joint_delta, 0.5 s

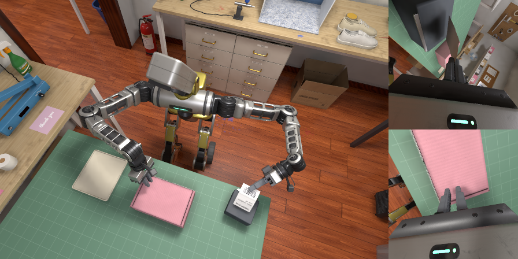R joints 110 30 -90 95 -81 81 -14, 486 -54 970, 27 22 -94, 95 -19 23, 13. L joints 113 99 -97 100 -39 63 51, 424 386 1006, 58 -71 -40, 46 -12 88, 0. Torso joints 270. Base. Camera 684 198 1917, -46 -10 -88, -22 98 0

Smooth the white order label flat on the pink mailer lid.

R413558559418585366393500 L484411535638362353753501 B500500500
